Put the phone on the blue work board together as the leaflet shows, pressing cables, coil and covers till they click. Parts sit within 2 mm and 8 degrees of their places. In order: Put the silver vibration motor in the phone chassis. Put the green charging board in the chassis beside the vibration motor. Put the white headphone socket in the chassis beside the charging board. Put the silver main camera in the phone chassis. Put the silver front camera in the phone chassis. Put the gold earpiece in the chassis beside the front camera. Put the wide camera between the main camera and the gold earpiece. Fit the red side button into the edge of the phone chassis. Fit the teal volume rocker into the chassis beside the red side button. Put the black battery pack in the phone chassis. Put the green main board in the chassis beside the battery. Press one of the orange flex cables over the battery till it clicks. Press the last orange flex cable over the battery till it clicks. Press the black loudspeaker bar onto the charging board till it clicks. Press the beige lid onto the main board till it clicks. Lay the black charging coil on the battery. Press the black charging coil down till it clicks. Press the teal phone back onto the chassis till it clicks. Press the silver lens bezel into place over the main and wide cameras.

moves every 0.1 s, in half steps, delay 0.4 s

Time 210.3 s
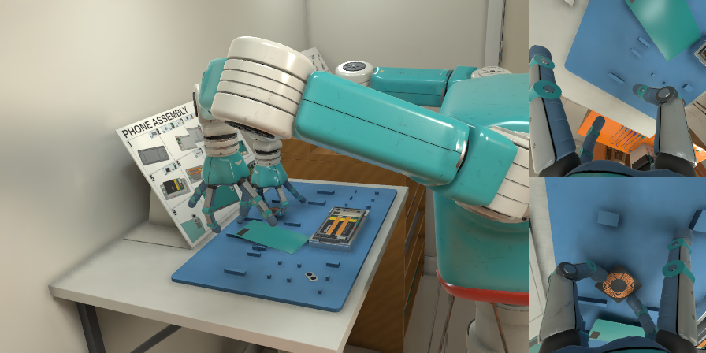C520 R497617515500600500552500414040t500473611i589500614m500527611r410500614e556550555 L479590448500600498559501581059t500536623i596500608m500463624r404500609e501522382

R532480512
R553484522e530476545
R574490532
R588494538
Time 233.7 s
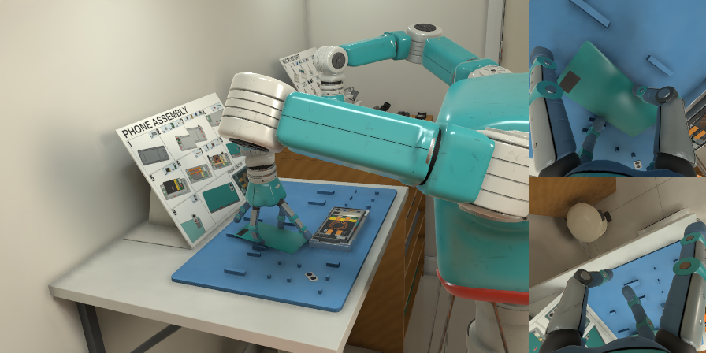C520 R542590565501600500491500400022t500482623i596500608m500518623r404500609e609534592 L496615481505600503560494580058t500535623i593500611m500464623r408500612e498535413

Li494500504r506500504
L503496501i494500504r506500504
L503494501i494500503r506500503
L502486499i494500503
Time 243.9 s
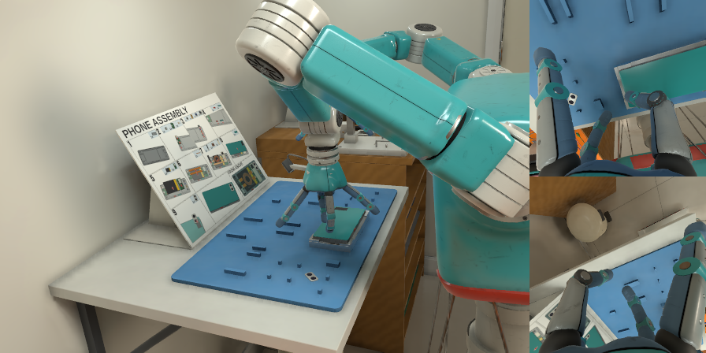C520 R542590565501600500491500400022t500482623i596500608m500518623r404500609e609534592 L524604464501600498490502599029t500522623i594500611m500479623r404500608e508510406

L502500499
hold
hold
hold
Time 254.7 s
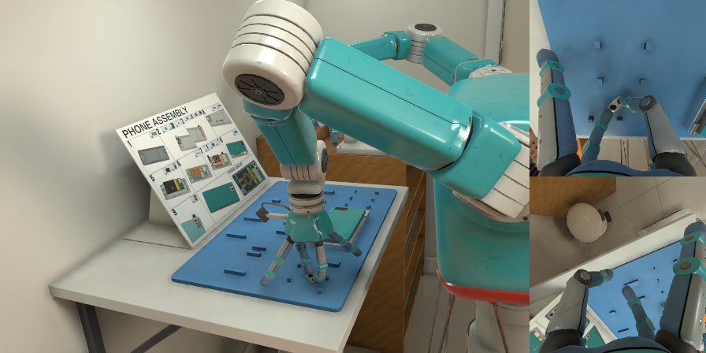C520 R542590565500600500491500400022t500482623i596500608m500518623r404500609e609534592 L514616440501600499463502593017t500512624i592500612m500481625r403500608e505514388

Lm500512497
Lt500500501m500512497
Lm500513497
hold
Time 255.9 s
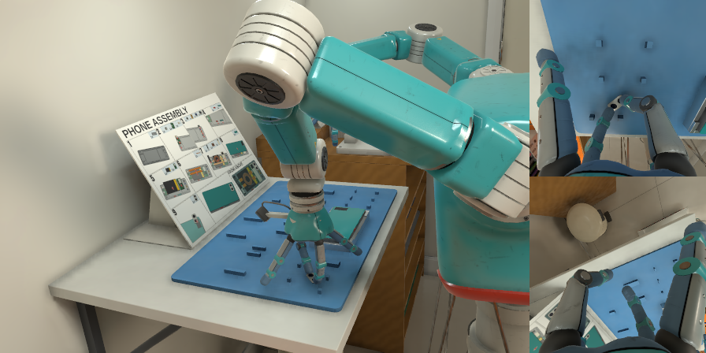C520 R542590565500600500491500400022t500482623i596500608m500518623r404500609e609534592 L514616440501600498462502593016t500513624i592500612m500483627r403500608e505513388

Li495500503r505500504
Li495500503r505500503
Lt500493496i499500501m500516492r501500500
Lt500497498i508500494m500509495r495500496
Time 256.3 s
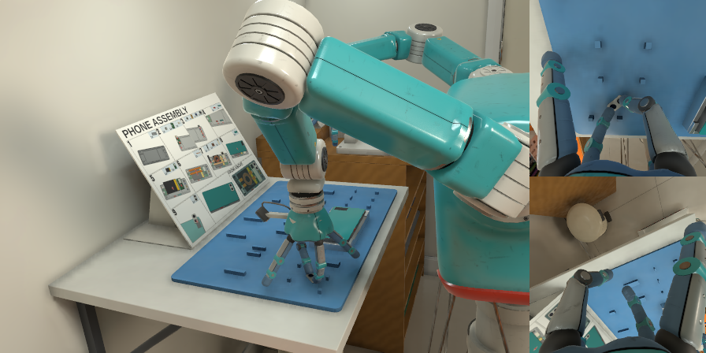C520 R542590565500600500491500400022t500482623i596500608m500518623r404500609e609534592 L514616440501600498462502593014t500512624i588500615m500484626r409500613e505514388

Lt500499499i512500491m500505496r491500493
Li510500492m500505497r490500492
Li508500493m500506497
hold
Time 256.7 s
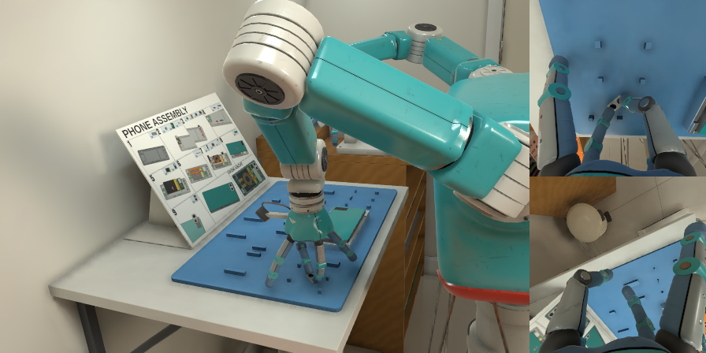C520 R542590565500600500491500400022t500482623i596500608m500518623r404500609e609534592 L514616440501600498462502593014t500512624i583500618m500484626r415500617e505514388

Li503500497m500507497
Li503500497m500508497
Lt500503499m500503497
L500498500t500509499m500497497
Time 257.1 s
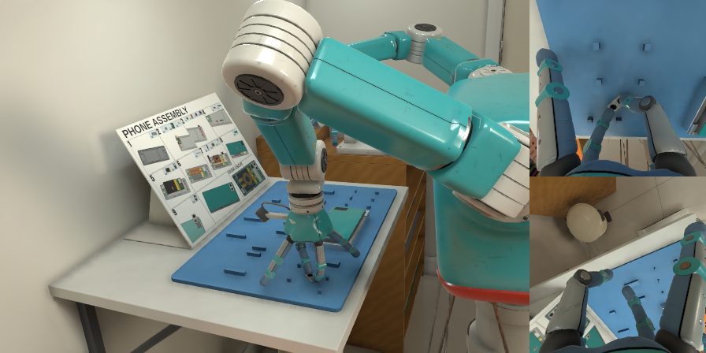C520 R542590565501600500491500400022t500482623i596500608m500518623r404500609e609534592 L514616440501600499462501593015t500513624i594500611m500484624r405500610e505514389

L500494500t500510499m500496497
L502488499t500509499m500494499
L502484499t500503500m500495501
L502486499t500500501m500496502
Lt500498501
hold
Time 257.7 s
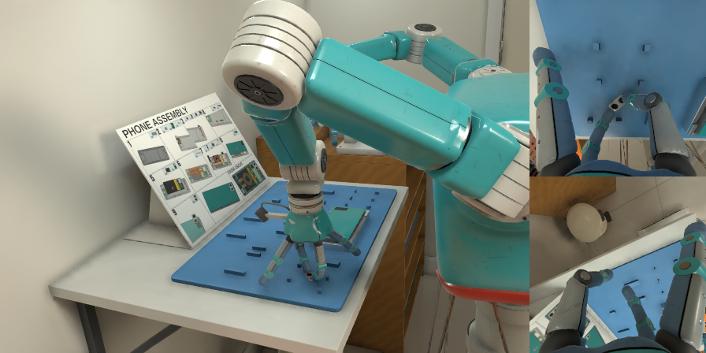C520 R542590565501600500491500400022t500482623i596500608m500518623r404500609e609534592 L514616441501600499462501593025t500521623i594500610m500483621r404500608e505513388

L502496499
hold
hold
L500482500t500496500i502500498m500504500
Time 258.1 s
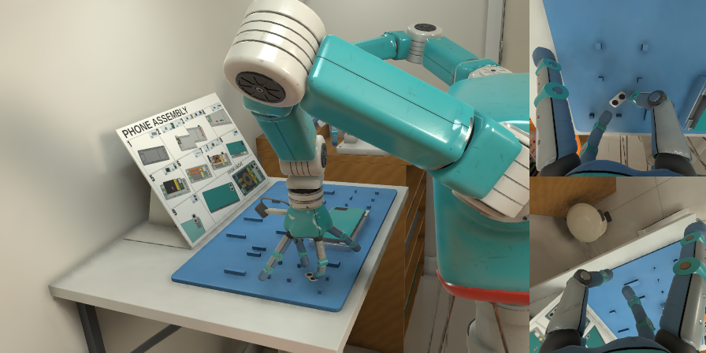C520 R542590565501600500491500400022t500482623i596500608m500518623r404500609e609534592 L514614440501600499462501593030t500522623i594500610m500479623r404500608e505513387

L501466502t500495498m500506498r501500501
L506458508500496500500t500485493i499500500m500521490r503500503
L512460521500492500500t500497499i502500498m500505498r500500501
L520462549498482501500t500490495i501500499m500515492r503500503
L530470574498472501500t500506504i504500496m500492505r499500499
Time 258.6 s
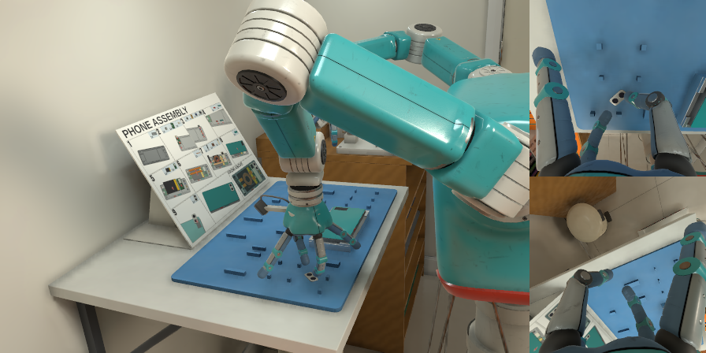C520 R542590565501600500491500400022t500482623i596500608m500518623r404500609e609534592 L514612441501600499462501593027t500520623i594500610m500480623r404500608e506512386

L536478591500468500500t500499500i503500498m500502500r500500499e520480592
L539484594502466499500t500507504i502500498m500490506r498500498
L540488596500464500500i503500497r497500497
L540494596500464500500i503500497r497500497
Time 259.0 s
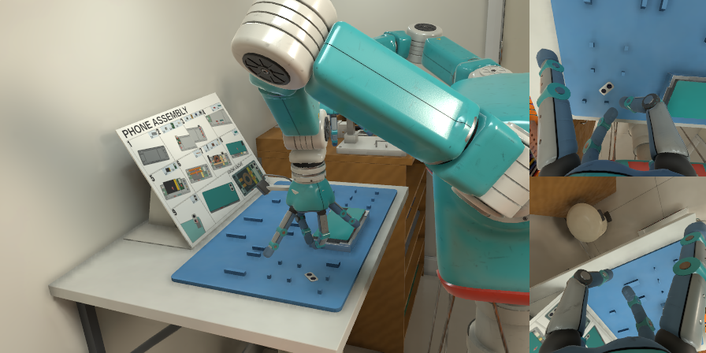C520 R542590565501600500491500400022t500482623i596500608m500518623r404500609e609534592 L516604448500600499453501588004t500510619i592500612m500493617r406500610e508508389

L540498596500466500500
L540498596502466499500r497500497
L540502593503466501500m500499500
L538506590501466502500
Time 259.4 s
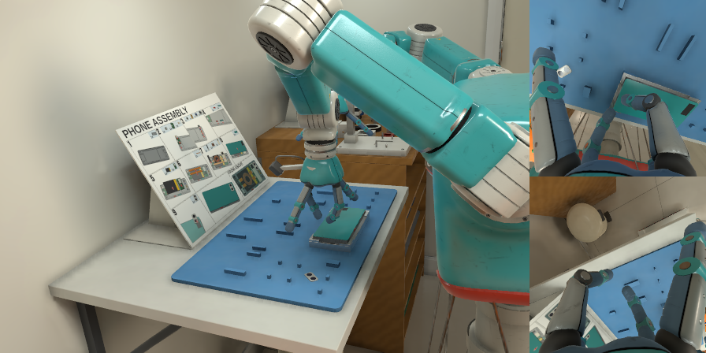C520 R542590565501600500491500400022t500482623i596500608m500518623r404500609e609534592 L524601469500600499432501573017t500516623i594500610m500485622r406500611e513505409

L531512576500472500500
L523514557500480500500
L515516533502488499500
L508516516503494501500
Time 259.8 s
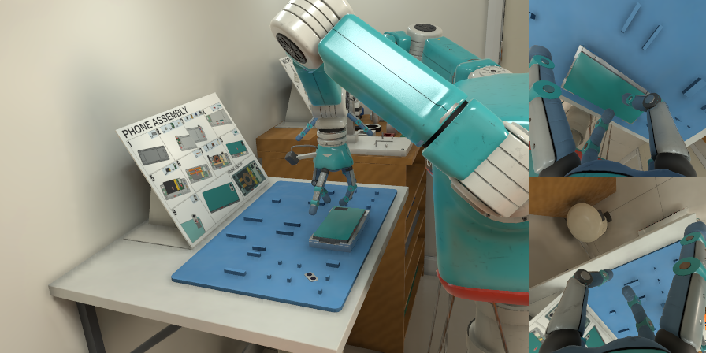C520 R542590565501600500491500400022t500482623i596500608m500518623r404500609e609534592 L532602493500600499414500551020t500517623i596500608m500483623r407500611e522509433

L503512505e493516507
L501508502e487516502
L500506500500500500500
hold
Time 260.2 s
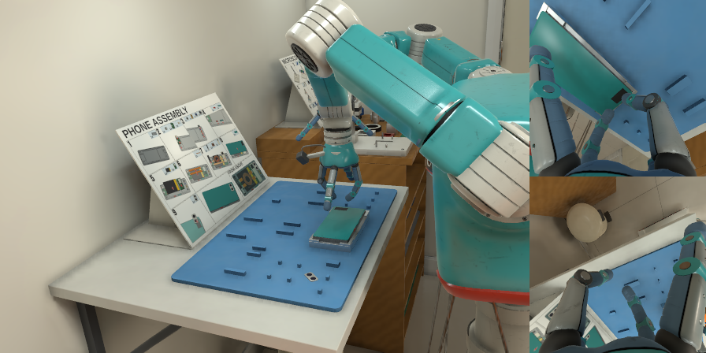C520 R542590565501600500491500400022t500482623i596500608m500518623r404500609e609534592 L536605501500600499409501542020t500517623i596500608m500483623r407500611e525513440

hold
hold
L501502497
L501506497e490512499
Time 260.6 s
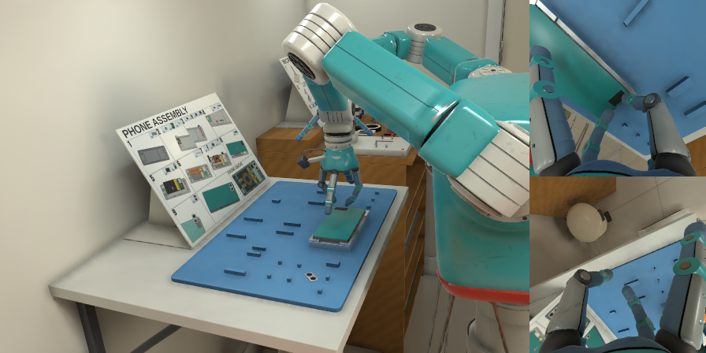C520 R542590565501600500491500400022t500482623i596500608m500518623r404500609e609533592 L536608502500600500409500541020t500517623i596500608m500483623r407500611e524516441

L502508499e484518498
L502506499e487516499
L502504499
L502502499
hold
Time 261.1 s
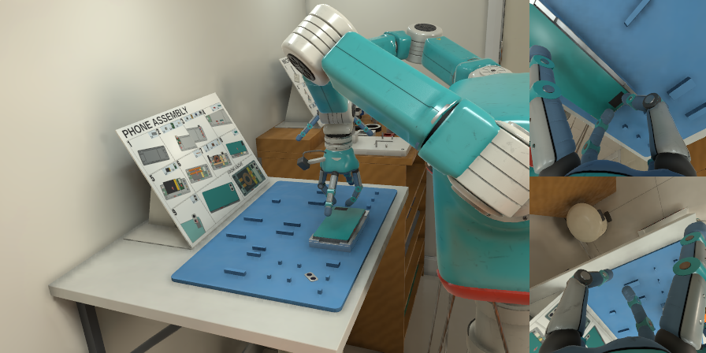C520 R542590565501600500491500400022t500482623i596500608m500518623r404500609e609534592 L536608501500600500409500541020t500517623i596500608m500483623r407500611e523517441

hold
Lt500495500m500505500r497500497
L502498499
Lt500495500m500505500
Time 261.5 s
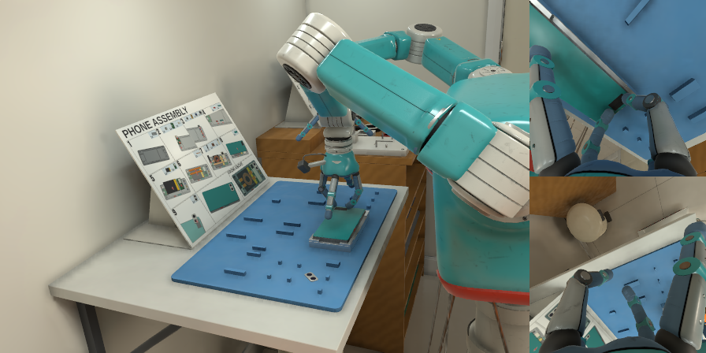C520 R542590565501600500491500400022t500482623i596500608m500518623r404500609e609534592 L536610501500600500409500541020t500517623i596500608m500483623r407500611e522519441

Lt500495500m500505500
Lt500495500m500505500
Lt500495500m500505500
Lt500495500m500506500
Lt500495500m500506500
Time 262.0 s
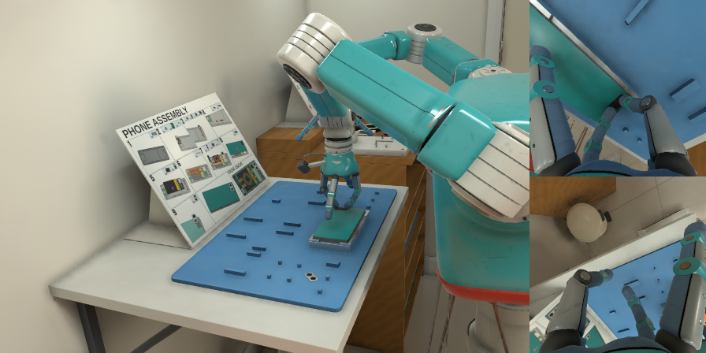C520 R542590565501600500491500400022t500482623i596500608m500518623r404500609e609534592 L536610501500600500409500541011t500512623i596500608m500488623r407500612e522519441

Lt500499499m500503498
Lt500494497i498500502m500509495r498500498
Lt500492496i495500504m500512493r501500501
Lt500494498m500507497r504500503
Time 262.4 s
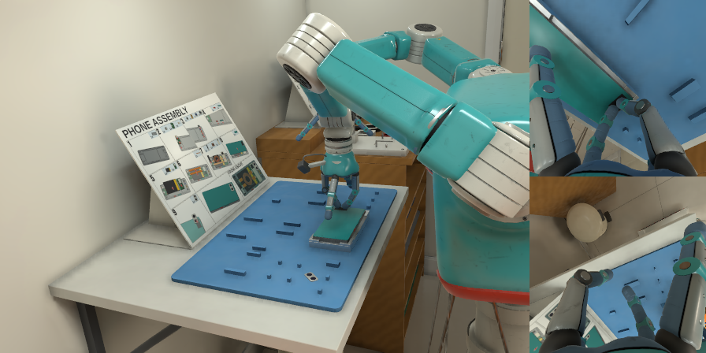C520 R542590565501600500491500400022t500482623i596500608m500518623r404500609e609534592 L536610501500600500409500541000t500506623i596500608m500493624r407500612e522519441

Lt500496498i495500504r502500502
L501492497t500498498m500504497
L499482496t500504500i501500499m500498499r497500497
L495474482500506500500t500511500i505500496m500490500r494500495
L485472459500516500500t500512500m500488500r494500495
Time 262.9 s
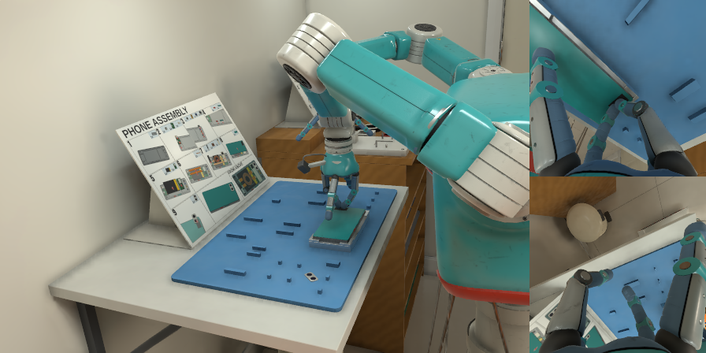C520 R542590565501600500491500400022t500482623i596500608m500518623r404500609e609534592 L536610501500600500409500541000t500504623i593500611m500495623r409500613e522519441

L476478434500524500500t500509500r495500496
L468482416500532500500
L463488404500536500500i501500499
L463492400500538500500
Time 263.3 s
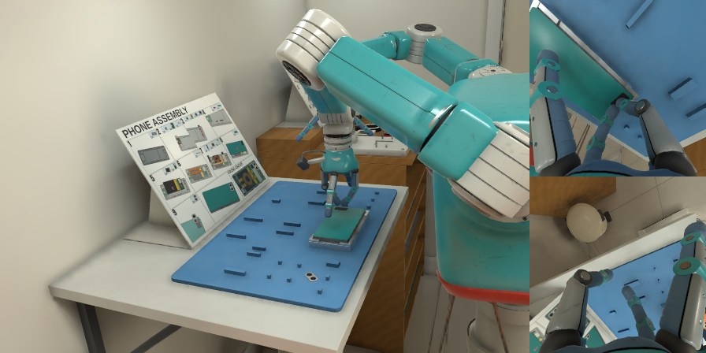C520 R542590565501600500491500400022t500482623i596500608m500518623r404500609e609534592 L535607498500600499410500544006t500510623i593500611m500491623r407500612e520516436

L463496400500536500500
L463496400498538501500
L463500400498538501500
L462504403498536501500e481504402
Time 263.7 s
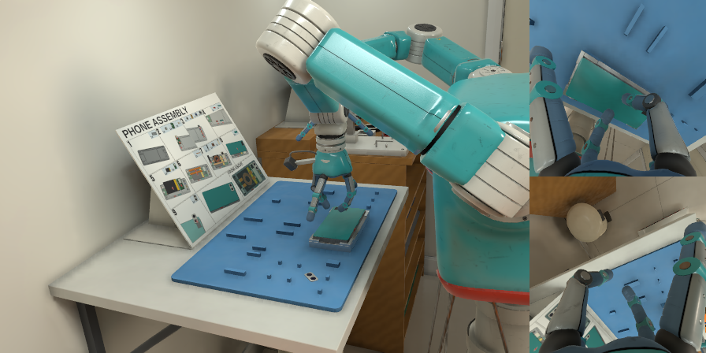C520 R542590565501600500491500400022t500482623i596500608m500518623r404500609e609534592 L529604483500600500421500562020t500517623i596500609m500483623r404500609e513512423

L464508406500534500500e489510407
L469510417499530498500e493512413
L476516434499524498500
L485522459498516501500
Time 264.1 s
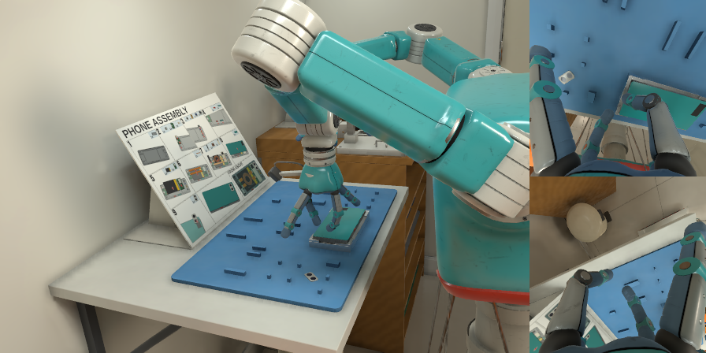C520 R542590565501600500491500400022t500482623i596500608m500518623r404500609e609534592 L521604461500600500442500581021t500517623i596500608m500483623r404500609e506512402

L494524480498508501500
L498522494
L501520497
L500514500
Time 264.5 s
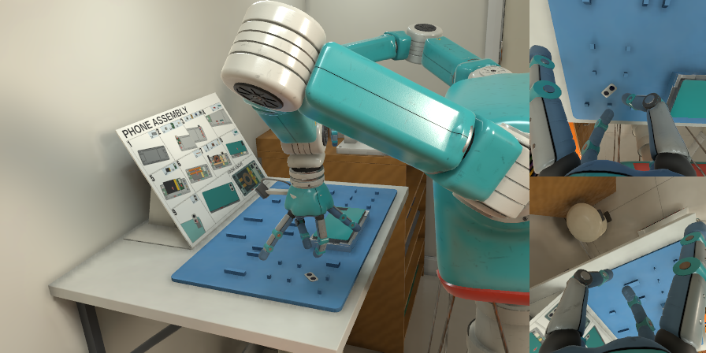C520 R542590565501600500491500400022t500482623i596500608m500518623r404500609e609534592 L515607443501600500461501592021t500517623i596500608m500483623r404500609e505514383

L501506502
L501502502
L502500499
hold
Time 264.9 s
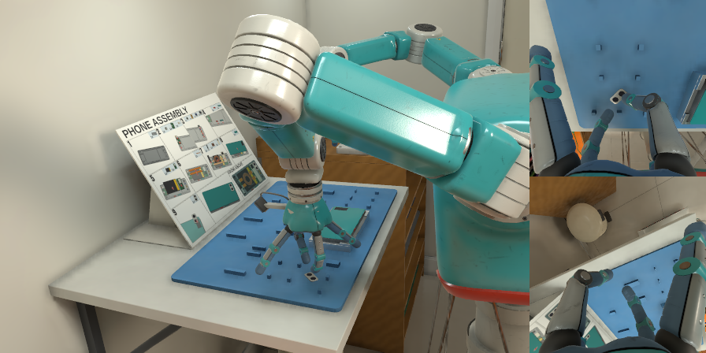C520 R542590565501600500491500400022t500482623i596500608m500518623r404500609e609534592 L514612440501600499465501594021t500517623i596500608m500483623r404500609e503517383

hold
hold
L503502501500498500500
L503506501500496500500
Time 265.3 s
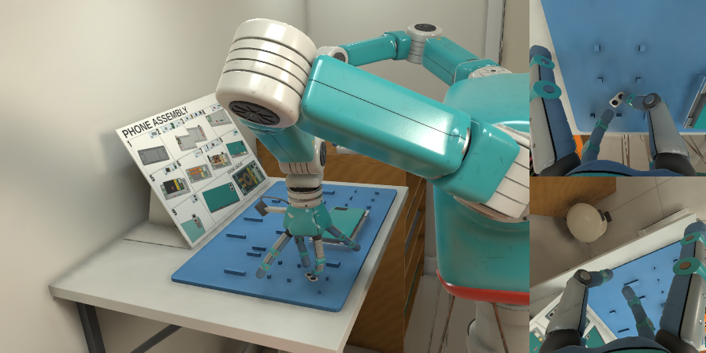C520 R542590565501600500491500400022t500482623i596500608m500518623r404500609e609534592 L514614441501600499465501594021t500517623i596500608m500483623r404500609e503518383

L502510499500496500500
L502508499
L502506499
hold
L500500500
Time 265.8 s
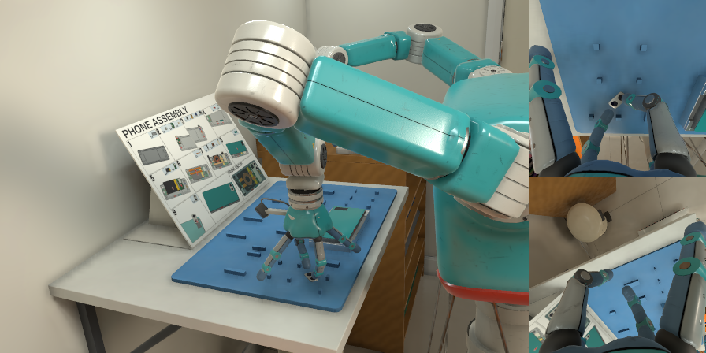C520 R542590565501600500491500400022t500482623i596500608m500518623r404500609e609534592 L514615441501600499463501593021t500517623i596500608m500483623r404500609e502519384

hold
hold
hold
Lt500495500m500504500
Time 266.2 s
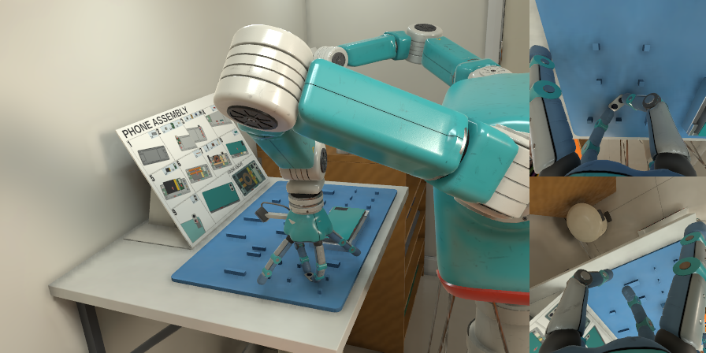C520 R542590565501600500491500400022t500482623i596500608m500518623r404500609e609534592 L514616441501600499463501593021t500517623i596500608m500483623r404500609e502520384

hold
Lt500495500m500505500
Lt500497500m500500499
Lt500496498i499500501m500506497
Lt500493496i496500503m500511495r503500503
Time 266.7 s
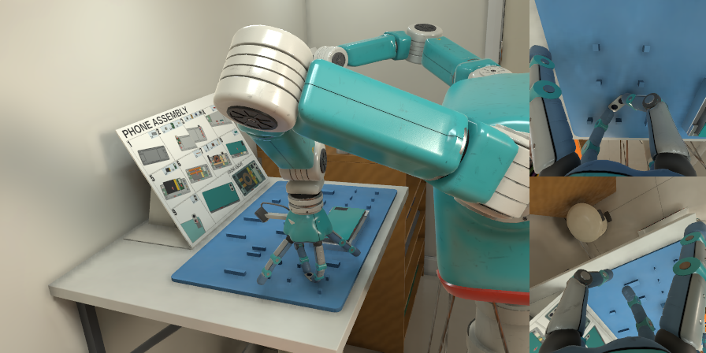C520 R542590565501600500491500400022t500482623i596500608m500518623r404500609e609534592 L514617441501600499463501593020t500516623i596500608m500483623r404500609e502520385

Li495500504m500512495r506500505
Li495500504r506500505
Li495500504r506500505
Li495500504r505500504
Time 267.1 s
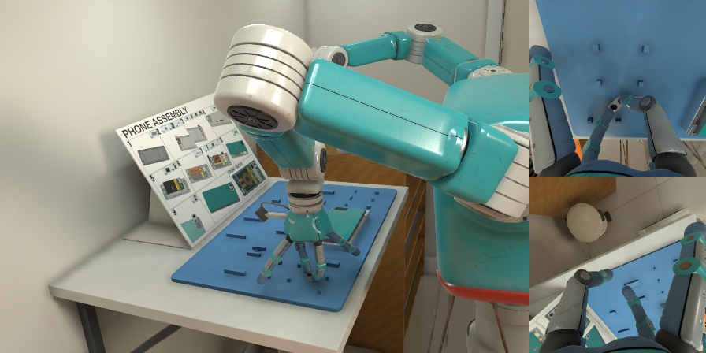C520 R542590565501600500491500400022t500482623i596500608m500518623r404500609e609534592 L514616441501600499463501593016t500513624i596500609m500483623r404500609e502520384

Li494500504r505500504
Li494500504
L502496499i494500504r503500502
L502492499i494500503
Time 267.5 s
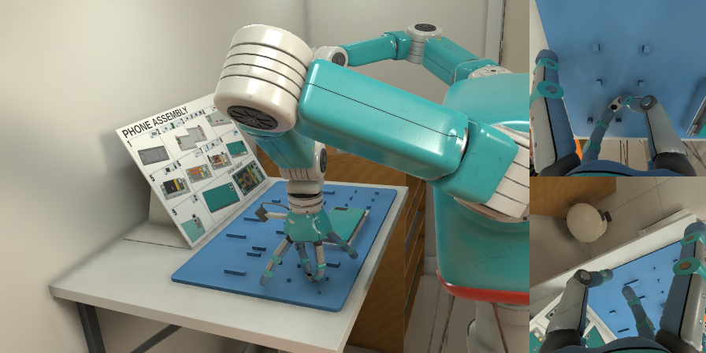C520 R542590565501600500491500400022t500482623i596500608m500518623r404500609e609534592 L514616441501600499463501593016t500514623i590500613m500484624r410500614e502520384

L502484499i494500503
L502472499i494500503r501500500
L502458499
L503454505500498500500i496500502r502500501
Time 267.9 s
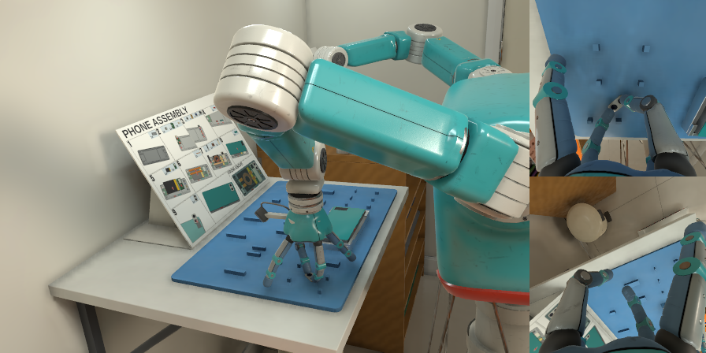C520 R542590565501600500491500400022t500482623i596500608m500518623r404500609e609534592 L514616441501600499463502593016t500514623i584500618m500484624r415500617e502519384

L508458516500494500500r504500502
L515466538500486500500r505500503e510476534
L526474562500476500500e510476565
L535480582500470500500e510480587
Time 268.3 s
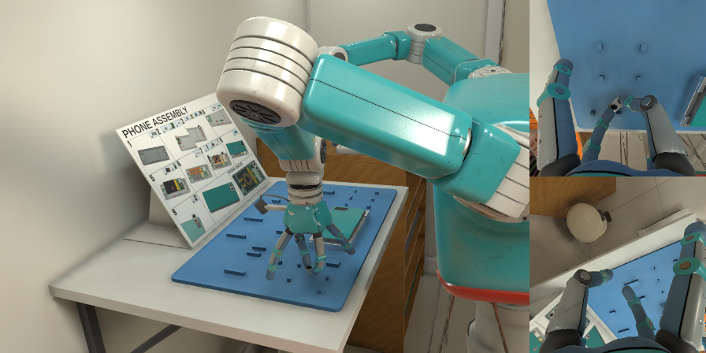C520 R542590565501600500491500400022t500482623i596500608m500518623r404500609e609534592 L514611441501600499463501593016t500514623i578500620m500484624r416500618e503517382

L537486593500466500500
L540490596500466500500
L540494596500466500500
L541496598500464500500
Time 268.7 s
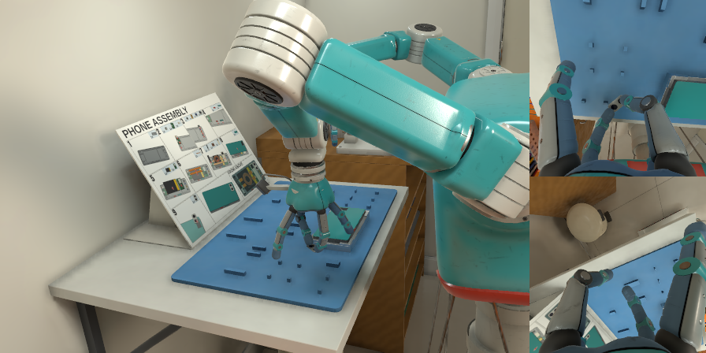C520 R542590565501600500491500400022t500482623i596500608m500518623r404500609e609534592 L516604449501600499453501588016t500514623i576500622m500484624r420500620e505512388

L541498598501464502500
L539502594503466501500
L538506590502466499500
L534510581500470500500
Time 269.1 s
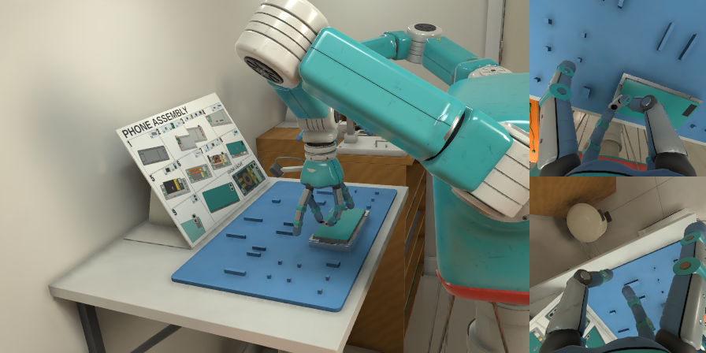C520 R542590565501600500491500400022t500482623i596500608m500518623r404500609e609534592 L524602469500600499433501574016t500514623i576500622m500484624r421500621e509511410

L527512566501476502500
L520514544503482501500
L510516522
L504516509500496500500
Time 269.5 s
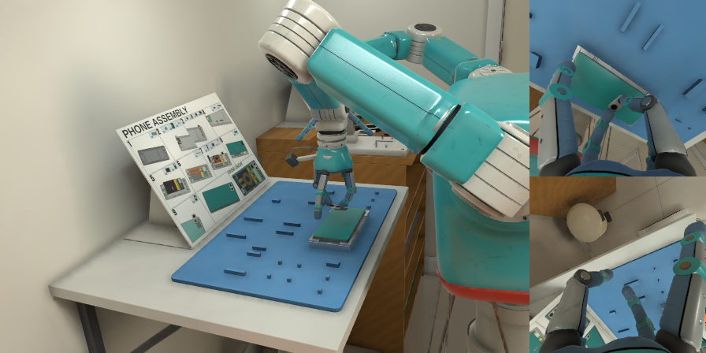C520 R542590565501600500491500400022t500482623i596500608m500518623r404500609e609534592 L532603490500600499415501553016t500514623i576500622m500484624r422500621e516514430

L502512503
L502506499
L501502497
hold
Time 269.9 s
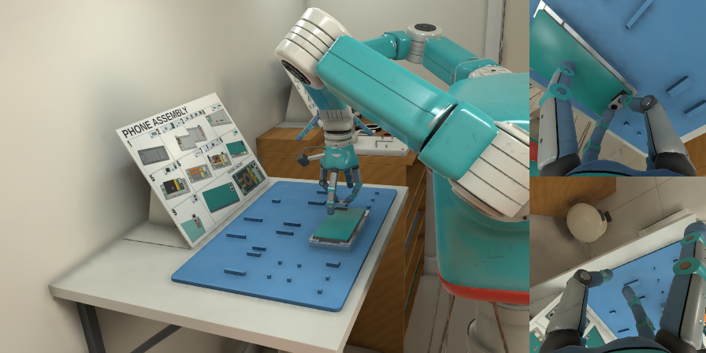C520 R542590565501600500491500400022t500482623i596500608m500518623r404500609e609534592 L536606501500600500409500542016t500514623i576500622m500484624r422500621e521518440

hold
hold
L500498500m500510495
L500500500500502500500t500494497i502500499m500509496r499500499
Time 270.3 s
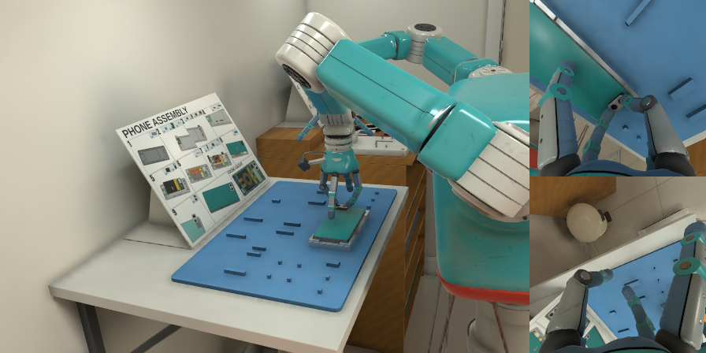C520 R542590565501600500491500400022t500482623i596500608m500518623r404500609e609534592 L536609501500600499409500541016t500514623i576500622m500484624r422500621e521519441

L500502500t500495497i504500498m500508496r498500499
Li505500498r498500498
Li505500498m500507497r497500498
L502500499t500496498i505500498r497500498
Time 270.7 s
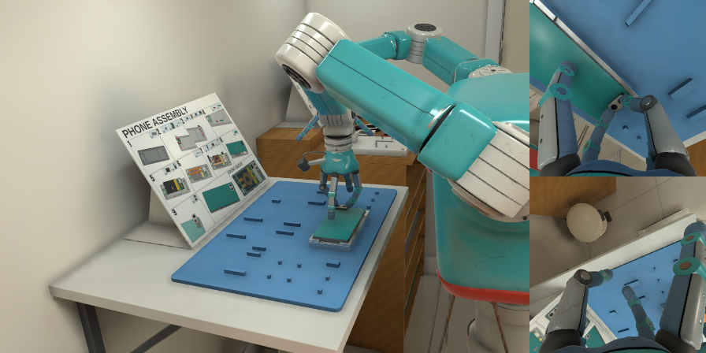C520 R542590565501600500491500400022t500482623i596500608m500518623r404500609e609534592 L535609501500600499409500541016t500514623i576500622m500484624r422500621e521519441

L502504499i503500498r496500498
L502506499i503500498
L502508499r497500498
L502512499m500506497
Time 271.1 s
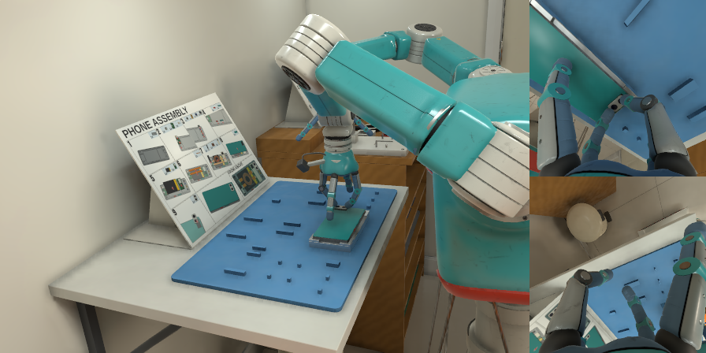C520 R542590565501600500491500400022t500482623i596500608m500518623r404500609e609534592 L535610501500600499409500542016t500514623i581500619m500484624r420500619e521520441

L500516500i502500499
L500518500
L501518497r499500499
hold
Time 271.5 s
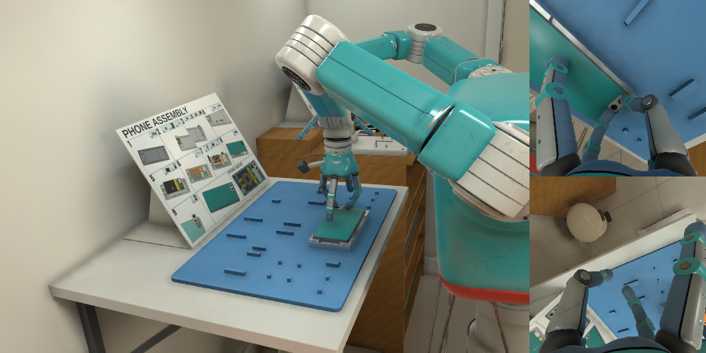C520 R542590565500600500491500400022t500482623i596500608m500518623r404500609e609533592 L535610501499600500409500542017t500514623i584500617m500484623r416500617e521520441

hold
L502512499t500497499i501500499r498500499
L502506499t500501500i505500496m500504499r496500497
L501500497t500503500i509500493m500501500r493500496
L501496497t500504501i509500493m500499501r493500495
L502492499t500505501r494500495
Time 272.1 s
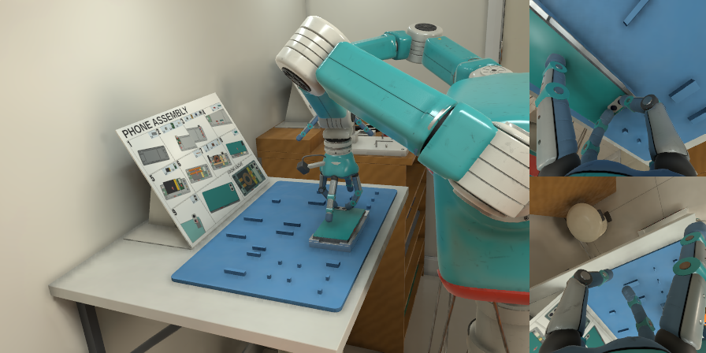C520 R542590565500600500491500400022t500482623i596500608m500518623r404500609e609534592 L535611501499600500409500542017t500513622i586500616m500483623r415500616e521520441

L502490499t500503501r496500497
L502488499t500501500r498500498
L502486499i501500499r496500496
L500486500
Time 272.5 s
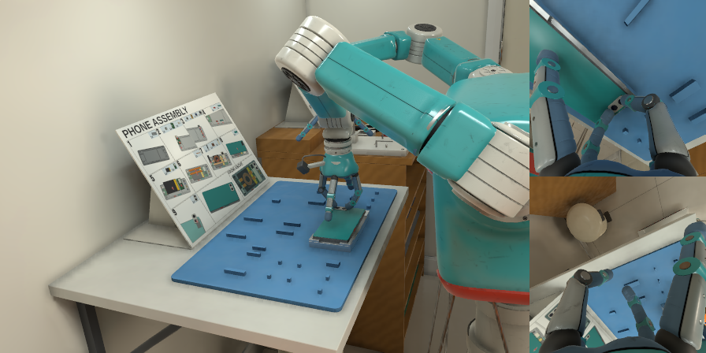C520 R542590565501600500491500400022t500482623i596500608m500518623r404500609e609534592 L535610501500600499409500542019t500515622i593500611m500483623r408500612e521520441

L500486500r498500498
L502490499
L502494499
Lr496500496
